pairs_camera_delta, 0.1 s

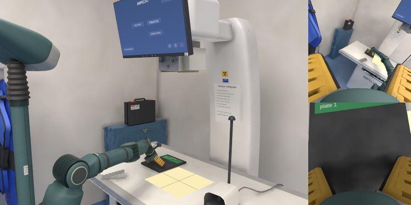R 19 418 1747, 41 76 50, 69 11 -72, 87. L -917 -30 910, 50 -5 87, 85 -17 -50, 87. Camera 689, 0 -99 -14

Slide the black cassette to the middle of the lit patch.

R: position x=+2 y=+12 z=-4 rotation rx=+0.1 ry=+0.0 rz=-0.2 grip=+1 | L: position x=+0 y=+0 z=+0 grip=+1
